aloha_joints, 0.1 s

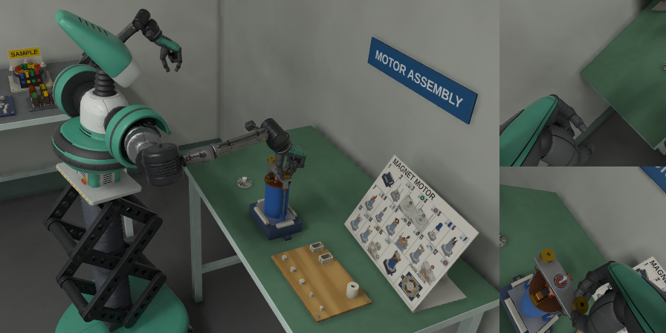R joints 62 118 -52 105 119 -58 -20, 374 -523 236, -2 0 -100, 98 18 -2, 18, tips 16 30 123, 24 61 125, 6 64 125, -10 40 64, -21 39 58. L joints 83 58 -35 123 -94 101 -146, 410 184 338, -1 0 -100, -91 42 1, 8, tips 15 -31 124, 15 -63 126, 7 -44 74, -10 -40 66, -22 -39 59. Torso joints 262. Base. Camera -631 -1512 1161, 55 64 -54, 77 -64 3
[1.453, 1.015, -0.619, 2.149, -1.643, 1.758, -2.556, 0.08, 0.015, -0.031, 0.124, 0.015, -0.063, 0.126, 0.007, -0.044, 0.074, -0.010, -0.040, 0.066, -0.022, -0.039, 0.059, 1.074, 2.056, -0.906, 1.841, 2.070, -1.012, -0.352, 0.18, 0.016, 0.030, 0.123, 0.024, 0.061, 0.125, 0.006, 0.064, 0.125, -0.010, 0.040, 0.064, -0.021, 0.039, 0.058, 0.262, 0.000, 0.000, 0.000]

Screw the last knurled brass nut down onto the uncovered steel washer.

[1.457, 1.013, -0.618, 2.150, -1.642, 1.761, -2.553, 0.08, 0.015, -0.031, 0.124, 0.015, -0.062, 0.125, 0.007, -0.044, 0.074, -0.010, -0.040, 0.066, -0.021, -0.039, 0.059, 0.896, 2.206, -0.815, 2.007, 1.832, -0.842, 0.274, 0.02, 0.016, 0.042, 0.120, 0.023, 0.054, 0.123, 0.006, 0.054, 0.122, -0.010, 0.040, 0.061, -0.020, 0.039, 0.056, 0.261, 0.000, 0.000, 0.000]
